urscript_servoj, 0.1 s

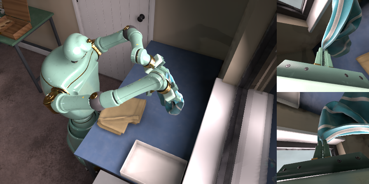R joints 124 6 -84 33 -110 93 -29, 706 -79 470, 52 31 -80, -51 86 0, 4. L joints 133 8 -95 74 119 -126 42, 605 87 469, 64 37 -68, -59 -35 -73, 5. Torso joints 297. Base. Camera 734 -777 1338, -20 60 -77, 95 32 0
servoj([2.1602, 0.1043, -1.4678, 0.5681, -1.9204, 1.6314, -0.5121]) # right
rq_move(246) # right
servoj([2.3139, 0.1478, -1.6558, 1.2847, 2.0699, -2.2011, 0.7363]) # left
rq_move(243) # left
set_torso([0.297])
set_base([0.000, 0.000, 0.0000])

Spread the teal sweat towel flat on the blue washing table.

servoj([2.1193, 0.1434, -1.4809, 0.6658, -1.9378, 1.6043, -0.4227]) # right
rq_move(255) # right
servoj([2.2578, 0.1800, -1.6625, 1.3592, 1.9789, -2.1454, 0.7407]) # left
rq_move(245) # left
set_base([0.000, 0.000, 0.0001])
